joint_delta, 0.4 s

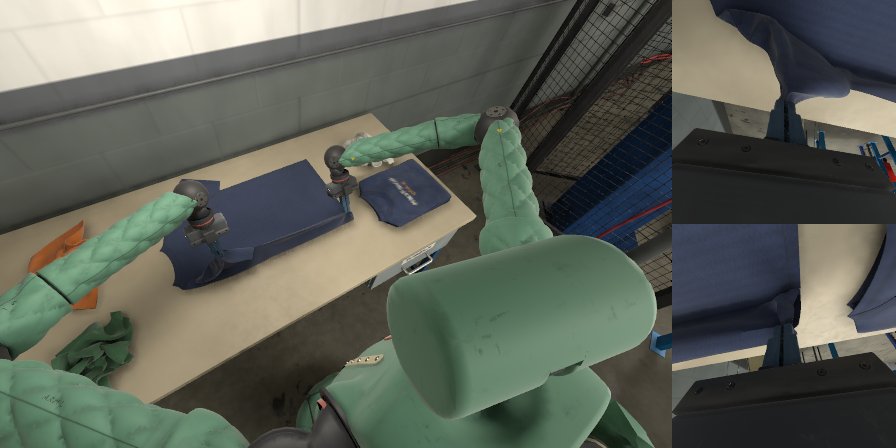R joints 92 50 -118 102 -73 82 -134, 657 -309 888, -46 -1 -89, 0 -100 1, 2. L joints 84 45 -97 108 101 -91 62, 662 178 973, -37 0 -93, 0 -100 0, 3. Torso joints 754. Base. Camera 125 194 1828, 43 -37 -82, -55 -83 9

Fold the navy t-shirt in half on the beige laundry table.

R479452509403568568444498 L496451496381557453432497 B500500500
